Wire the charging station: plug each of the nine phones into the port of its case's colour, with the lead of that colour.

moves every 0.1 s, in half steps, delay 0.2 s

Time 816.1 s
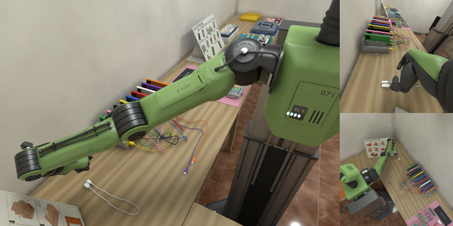C539 R410661373477594526581503559013t517528606i517567608m507544574r490540566e469601364

R500540500e500542500
R500542500e500542500
R500542500e500542500
R500542500e500542500
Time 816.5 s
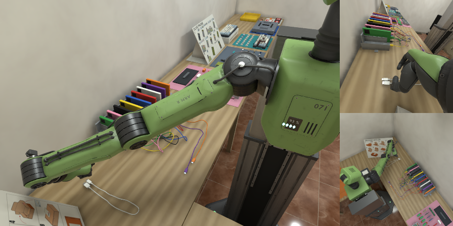C539 R410669373477594526581503559013t517528606i517567608m507544574r490540566e469610364

R500542500e500542500
R500542500e500542500
R500542500e500542500
R500542500e500542500
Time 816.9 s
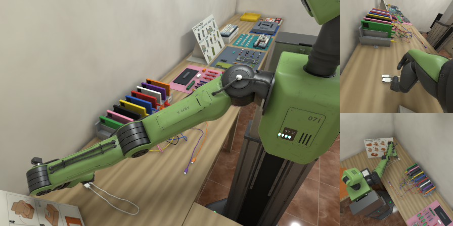C539 R410678373477594526581503559013t517528606i517567608m507544574r490540566e469619364

R500536498e498542500
R500526498e499538502
R500512500e499522502
Re498506500
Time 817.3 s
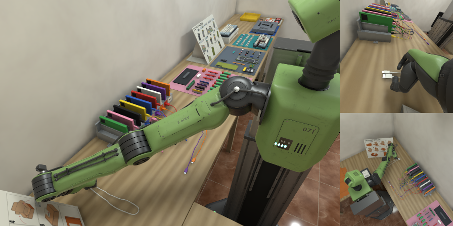C539 R410687373477594527581503559013t517528606i517567608m507544574r490540566e469627365

hold
hold
hold
hold
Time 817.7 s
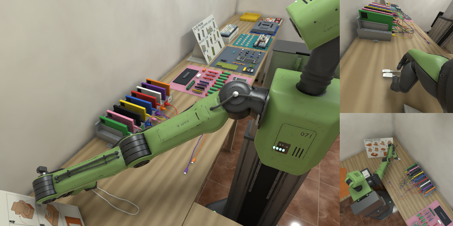C539 R410687373477594527581503559013t517528606i517567608m507544574r490540566e469628365

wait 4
R499510504502492500500
R498518509504484501500
R499524513506478501500
R499524513506476501500
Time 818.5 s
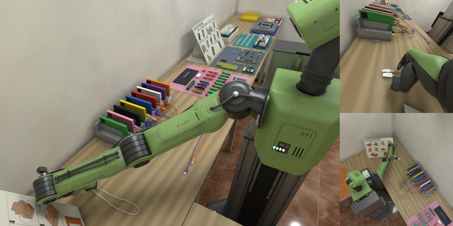C539 R410688374476593527579502562013t517528606i517567608m507544574r490540566e469631366

R498522511506476501500
R497518507505478503500
R497512505505480503500
R497510503502484501500
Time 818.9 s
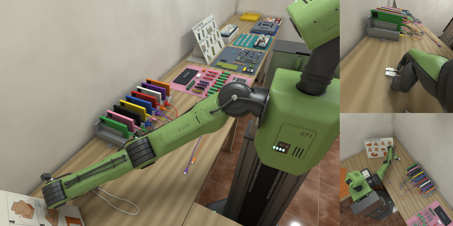C539 R410693376471592526567500574013t517528606i517567608m507544574r490540566e473639371

R499510502500490500500
R498512500500494500500
R497508497500492500500
R496502493500488500500
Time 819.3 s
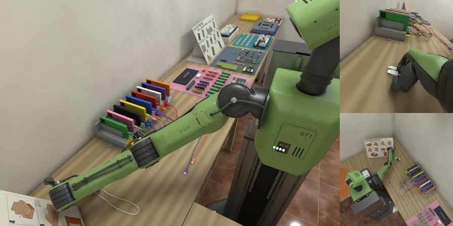C539 R409695376468591525559499580013t517528606i517567608m507544574r490540566e474642374

R494502491498484499500
R492502492498484498500
R491500490498486499500i500500501
R491500490498486499500
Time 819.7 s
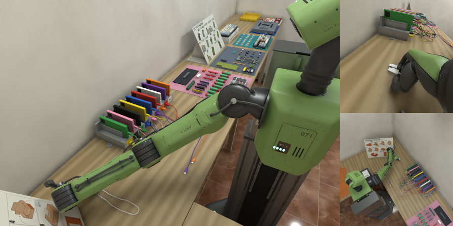C539 R408696375466592521552500585012t517528606i517567607m507544574r490540566e475643376

R492502492498486499500
R492502492498486499500
R494504491498488499500i500499500
R494504491498488499500
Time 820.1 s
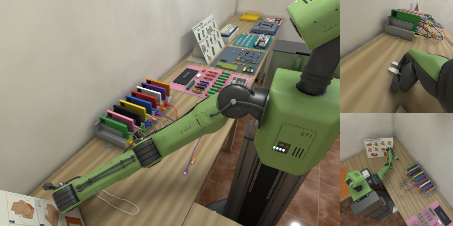C539 R406696373465592516543500590013t517528606i517567608m507544574r490540566e476644377

R495506495498492499500
R495508497
R498512499500498500500
R498516498500496500500
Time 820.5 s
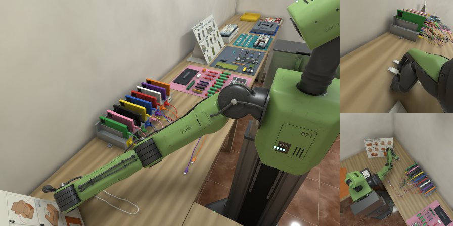C539 R406696372466593513537501593012t517528606i517567608m507544574r490540566e476644377

hold
R496516499
R494516499498500498500
hold
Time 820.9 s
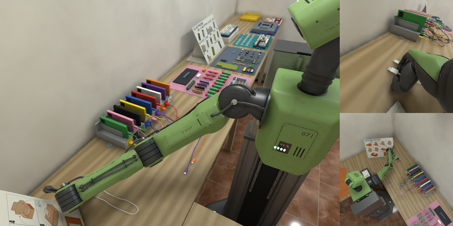C539 R406696372465593513535500594012t517528606i517566607m507544574r490540566e476645378

hold
R496504501t501499501i500501501
R496500501500500500500
R493500504t501498501
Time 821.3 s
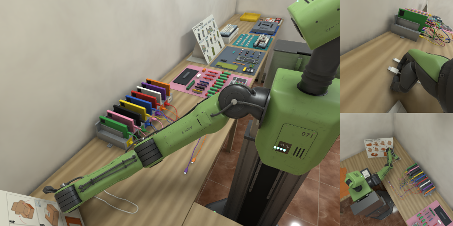C539 R405697372466593512536501593011t517528606i517566607m507544574r490540566e476644377

R491500506500498500500
R493504506t500499501
R497508503500498500500i499501501
R500510500t499500500
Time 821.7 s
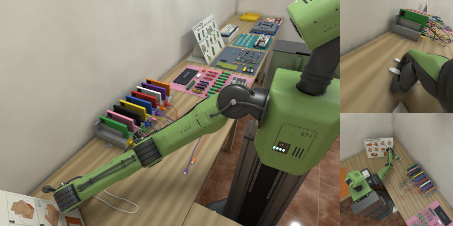C539 R404697372466593512535501594013t518527607i518566608m507544574r490540566e476644377

hold
hold
R500510500t499505500i500496501
Rt500505500
Ri501495500
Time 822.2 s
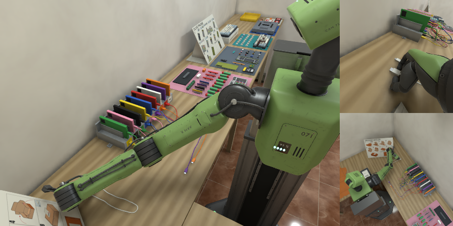C539 R404697372465593511534501594013t518527606i517566607m507544574r490540566e476644377

Rt500503500i501495500
hold
hold
Rt500505497i501493497m500500499r500500499
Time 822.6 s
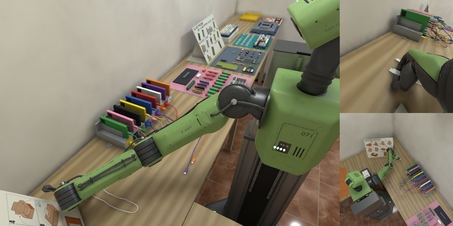C539 R404697372466593511534501594006t518532606i518561607m507544574r490540566e476644377

Rt501514493i502486492m500500497r500500497
R500506500t502521488i504481487
R500504500t502519489i504482489m500500497r500500497
R500500500500502502500t502520489i504481489m500500497r500500497
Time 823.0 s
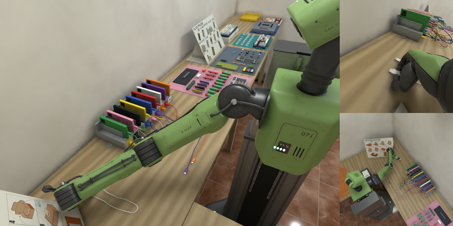C539 R404697373466593511534501594004t518532605i518560606m507544572r490540564e476644377

R500494500t502518490i504482490m500500497
R500482500501502504500t501516491i503484491m500500497r500500497
R500470500503504503500t501513493i503486492m500500497
R502464500503504503500t500509496i502490495m500500497r500501497
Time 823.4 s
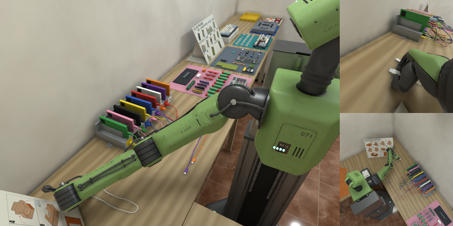C539 R404696372464593512535501594004t518533606i518560608m507544568r490540560e476644378

R502466500501504504500t500504498i500495497m500500497r500501497
R500478500t500503499i500496498m500500497
R500492502500502502500t500502499m500501498r500501499
Rr500502500
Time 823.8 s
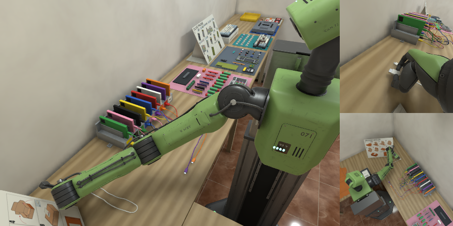C539 R404689372463592514537501593004t518533606i518560608m507544564r490541556e475643379

Rm500500501
Rr500500501
R500494500m500500502
R500482500e500484500
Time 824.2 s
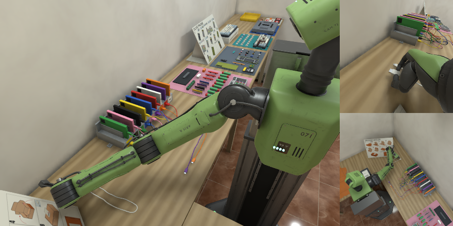C539 R404689373462591514538501593004t518533606i518560608m507544564r490543557e475643379

R500468500e500468500
R502458500e500456500
R502450500e500454500
R502442500e498452500
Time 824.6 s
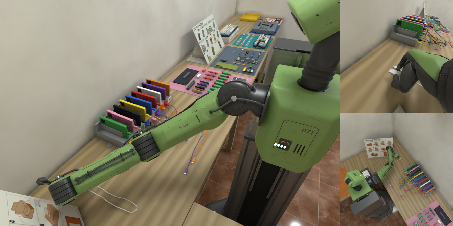C539 R404683373462591514538501593004t518533606i518560608m507545565r490542557e475637380

R500444500e498452500
R500450500e500454500
R502456500e500456500
R502456501e500456500
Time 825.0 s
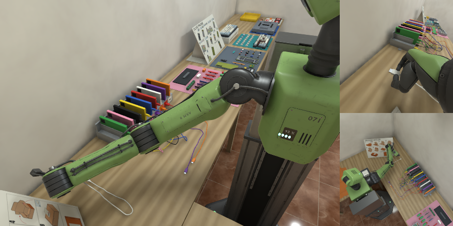C539 R404672372462591515538501593004t518533606i518560608m507545565r490542557e474627380

R502452501e500454500
R500452500e500452500
R500452500e500452500
R500452500e500454500
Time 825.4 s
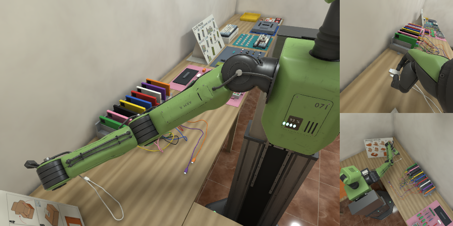C539 R404662373462591515538501593004t518533606i518560608m507545565r490542557e475618380

R502454500e500454500
R502454500e500454500
R502454500e500454500
R500456502e500454500
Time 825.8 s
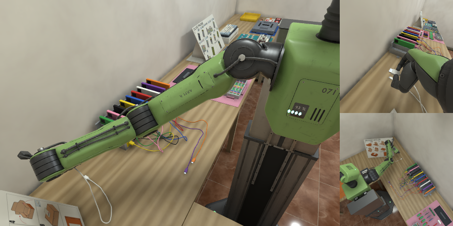C539 R404653372462591515538501593004t518533606i518560608m507545565r490542557e475608380

R500464502e501456498
R500476500e501468498
R502488500
hold
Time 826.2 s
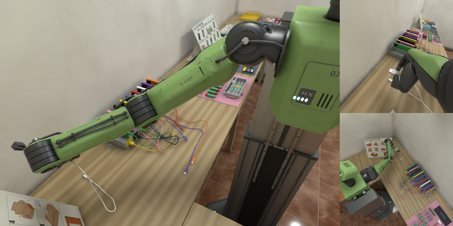C539 R404645373462591514538501593004t518533606i518560608m507545565r490542557e475599379

hold
hold
R500498500
hold
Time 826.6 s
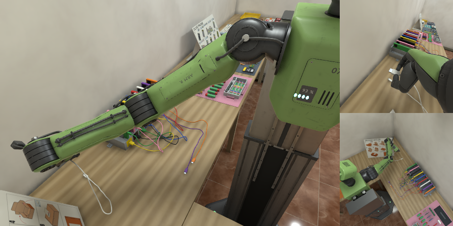C539 R404645373462591515538501593004t518533606i518560608m507545565r490542557e475599380

hold
hold
hold
hold
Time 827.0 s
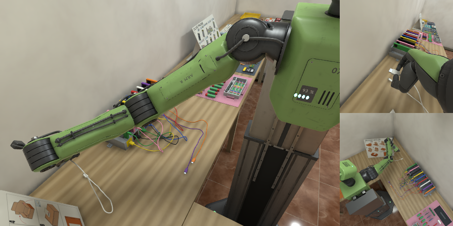C539 R404645373462591515538501593004t518533606i518560608m507545565r490542557e475599380

hold
hold
hold
hold
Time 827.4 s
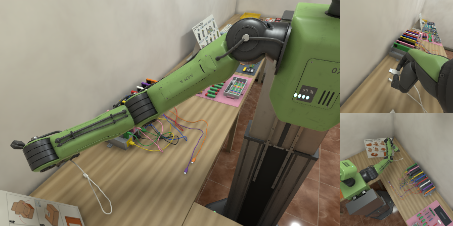C539 R404645373462591515538501593004t518533606i518560608m507545565r490542557e475599380

hold
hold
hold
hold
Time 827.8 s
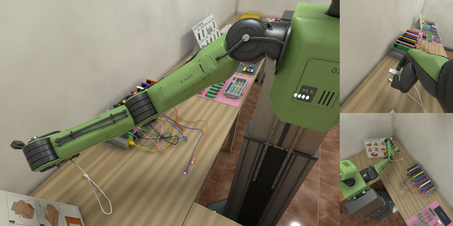C539 R404645373462591515538501593004t518533606i518560608m507545565r490542557e475599380

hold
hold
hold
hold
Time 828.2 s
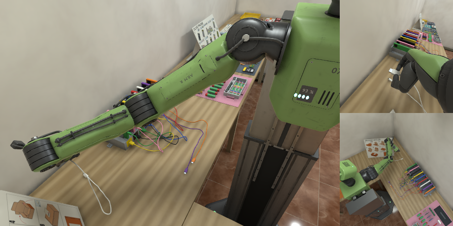C539 R404645373462591515538501593004t518533606i518560608m507545565r490542557e475599380

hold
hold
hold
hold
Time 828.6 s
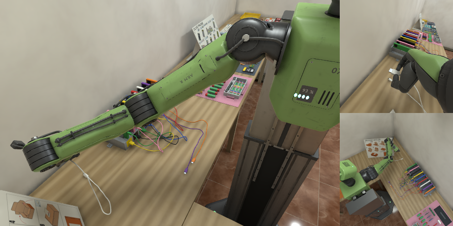C539 R404645373462591515538501593004t518533606i518560608m507545565r490542557e475599380

R491482496499494506500i501495497r500500501
R483464490499488515500t500505498i501493496
R478446485499482523500t500507497i502491495m500500499r500501500
R479438480498478525500t500508497i502490495r500501499
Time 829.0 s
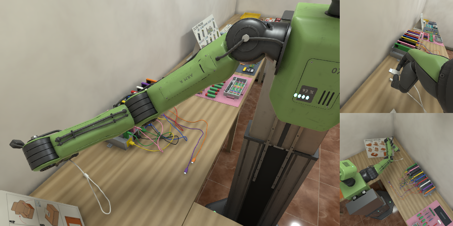C539 R402641372457590513534503594004t518533606i518560608m507545565r490542558e475599382

R482434475498474525500m500500498r500501498
R489434470498474525500
R497434468500472525500
R502434465499472523500
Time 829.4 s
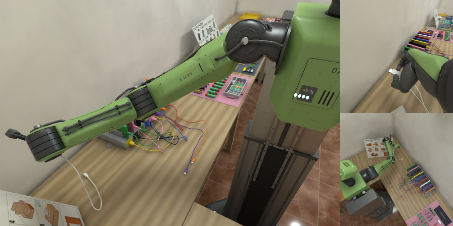C539 R397628366441580503516509598004t517533607i518559608m507545563r490543556e475598389

R509436461499472523500
R517438457497472521500
R522440454497470521500
R528442452497470521500
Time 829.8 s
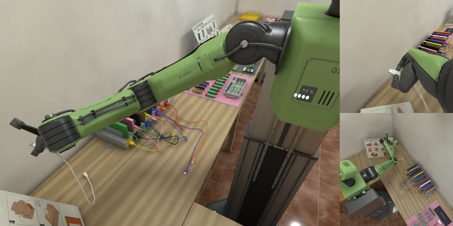C539 R399614358429570489494510599004t517533607i518559608m507545563r490543556e474596396

R534444451496470519500
R539444448496468517500
R543446445494468518500
R545448445491468516500
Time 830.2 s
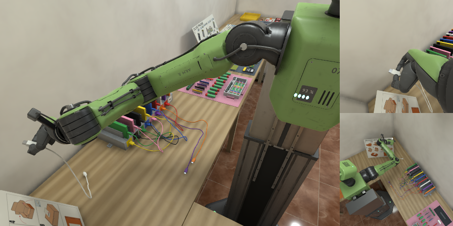C539 R406600346425557468468510594004t517533607i518559608m507545563r490543556e474594401

R547446444489470515500
R548444442487470515500
R548442440485470516500
R546442442483470514500
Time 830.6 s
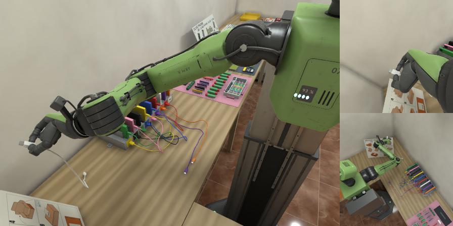C539 R416589333428545448447513584004t517533607i518559608m507545563r490543556e474592403

R544438443481472515500
R543436445478474513500
R543432447478474513500
R542430449476474514500
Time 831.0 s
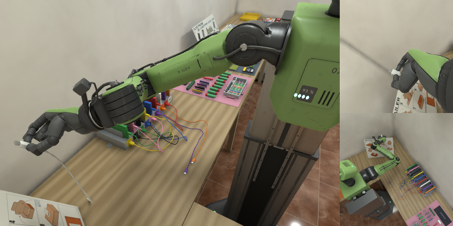C539 R424577323435532431433517572004t517533607i518559608m507545563r490543556e473592401

R543426453475476514500
R542426460475476514500
R541428466476478514500
R540432470478480513500
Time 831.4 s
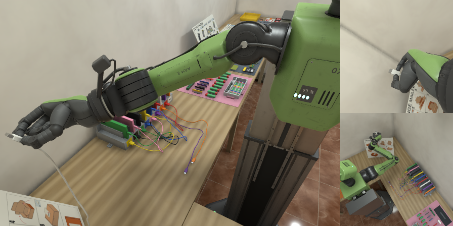C539 R433561312446513417420520556004t517533607i518559608m507545563r490543556e472593397

R536442477482484512500
R527456484486488509500
R517476492493492506500
R505492497
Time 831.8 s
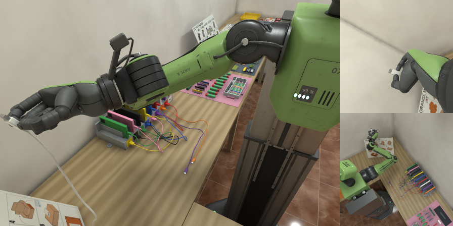C539 R441549307455498411412520543004t517533607i518559608m507545563r490543556e472593392

hold
hold
hold
hold
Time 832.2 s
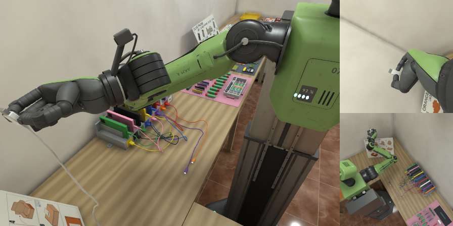C539 R442548307457496410411519542004t517533607i518559608m507545563r490543556e472593392

hold
hold
hold
hold
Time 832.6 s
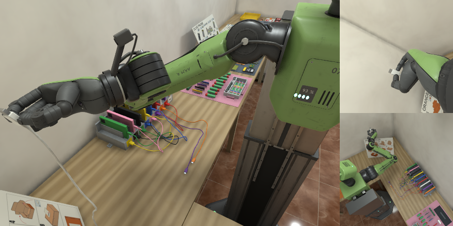C539 R442548307456496410411519542004t517533607i518559608m507545563r490543556e472593392

hold
hold
Rt502508496
hold
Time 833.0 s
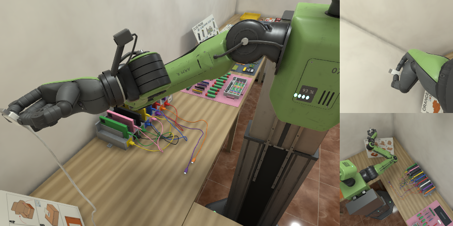C539 R442548307456497410411519542004t517533607i518559608m507545563r490543556e472593392

hold
hold
hold
hold
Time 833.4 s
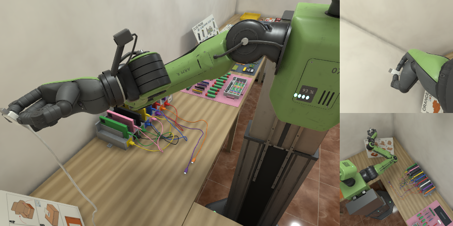C539 R442548307456497410411519542004t518532607i518559608m507545563r490543556e472593392

hold
hold
hold
hold
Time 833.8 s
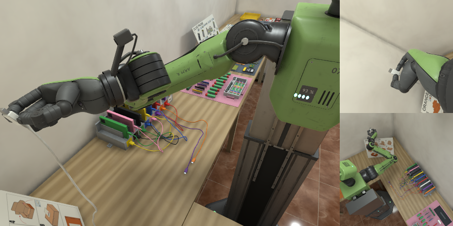C539 R442548307456497410411519542004t518532607i518559608m507545563r490543556e472593392

hold
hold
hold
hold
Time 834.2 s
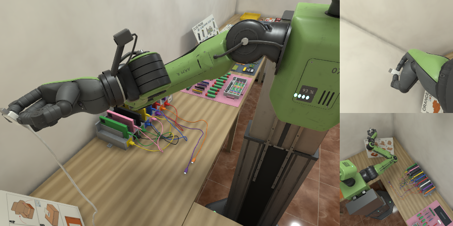C539 R442548307456497410411519542004t518532607i518559608m507545563r490543556e472593392

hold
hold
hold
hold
